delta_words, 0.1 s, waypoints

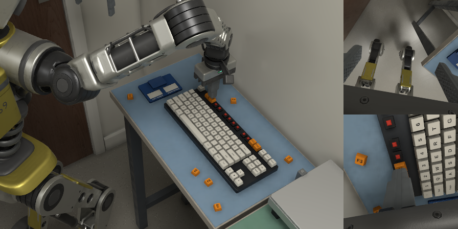R 122 972 949, -1 100 1, -85 0 -53, 0. L -228 819 1164, 0 100 0, 87 0 -50, 110. Base. Camera 1025, 0 75 66, 100 0 0

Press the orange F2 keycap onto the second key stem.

R right 0 tipnear 1 open 1 L right 0 B500500501
